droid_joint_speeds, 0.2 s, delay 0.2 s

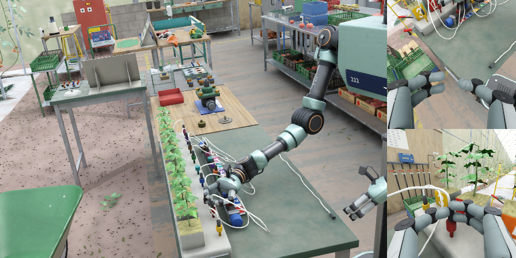R joints 21 -4 55 108 -27 -27, 720 -97 112, 89 45 -5, 45 -89 3, 1, tips 0 -11 130, 12 5 131, -12 9 131. L joints -17 37 128 54 -65 46, 426 212 139, 46 -50 -73, -85 -49 -20, 21, tips 0 19 129, 12 -18 130, -12 -18 130. Torso joints 813. Base. Camera 1147 877 843, -35 -85 -40, -90 43 -12

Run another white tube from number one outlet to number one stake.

[0.04, 0.02, -0.15, 0.16, -0.03, -0.19, 1.00, 0.000, 0.000, 0.000, 0.000, 0.000, 0.000, 0.000, 0.000, 0.000, 0.01, -0.01, 0.00, -0.01, -0.01, 0.00, 0.84, 0.000, 0.000, 0.000, 0.000, 0.000, 0.000, 0.000, 0.000, 0.000, 0.000, 0.000, 0.000, 0.00]
